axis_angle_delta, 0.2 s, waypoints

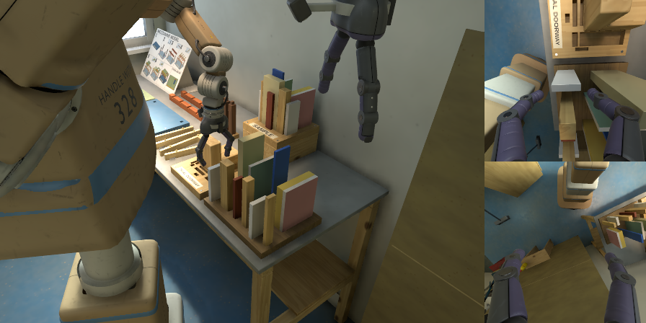R 391 -122 576, 0 0 -100, 0 100 0, 126, tips 0 -74 146, 0 74 147. L 259 417 162, 0 0 -100, 88 48 0, 70, tips 0 44 146, 0 -43 147. Base. Camera 185 -550 779, 14 83 -55, 99 -15 1

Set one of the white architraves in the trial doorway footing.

right position: 0.0 0.0 0.0; rotation: 0.52 -0.80 -0.30 0.1
left position: 0.3 -0.1 -3.2; gripper: 5.5; thumb: 0.0 -0.9 0.0; index: 0.0 0.9 -0.1
base: 0.0 0.0 0.0
